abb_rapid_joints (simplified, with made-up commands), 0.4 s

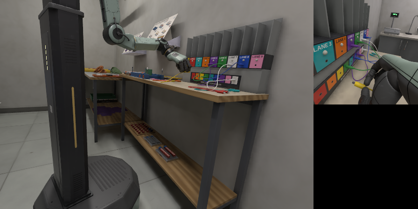R joints 5 2 94 -48 -77 112, 569 -203 924, 47 -21 -86, -25 -96 9, 0, tips 23 42 129, 25 66 131, 8 53 77, -13 51 68. Torso joints 791. Base. Camera -310 -827 934, 69 69 -23, 72 -69 7
MoveAbsJ [4.9,2.4,93.9,-47.7,-77.5,111.6], v10, fine, tool0;
g_MoveTo 0.0;
Set_thumb [22.7,42.1,128.8];
Set_index [25.5,66.1,130.6];
Set_middle [8.5,53.4,76.7];
Set_ring [-13.4,50.9,68.0];
Set_torso [791.2];
Set_base [0.0,0.0,0.0];

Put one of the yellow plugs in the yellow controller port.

MoveAbsJ [9.8,6.7,83.7,-50.8,-69.7,112.8], v150, fine, tool0;
g_MoveTo 0.5;
Set_thumb [23.6,49.6,124.8];
Set_index [26.0,59.5,127.5];
Set_middle [8.5,53.8,76.3];
Set_ring [-13.4,52.0,67.8];
